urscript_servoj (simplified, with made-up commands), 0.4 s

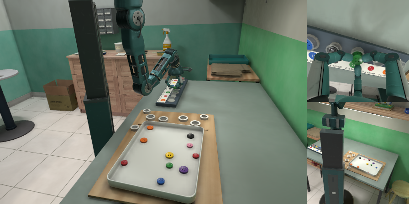R joints -31 2 127 10 -90 168, 359 194 61, -1 0 -100, -68 -74 1, 25, tips 0 -22 137, 17 10 137, -18 10 137. Torso joints 749. Base. Camera -19 -975 509, 17 90 -41, 98 -21 -4
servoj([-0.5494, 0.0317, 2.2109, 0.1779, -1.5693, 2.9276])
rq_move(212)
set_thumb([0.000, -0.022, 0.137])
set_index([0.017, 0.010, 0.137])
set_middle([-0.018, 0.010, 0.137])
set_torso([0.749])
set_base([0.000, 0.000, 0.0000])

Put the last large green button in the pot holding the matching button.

servoj([-0.5503, 0.0111, 2.1807, 0.1775, -1.5185, 2.9192])
rq_move(237)
set_thumb([0.000, -0.014, 0.133])
set_index([0.009, 0.004, 0.131])
set_middle([-0.009, 0.001, 0.130])
set_base([0.000, 0.000, 0.0004])
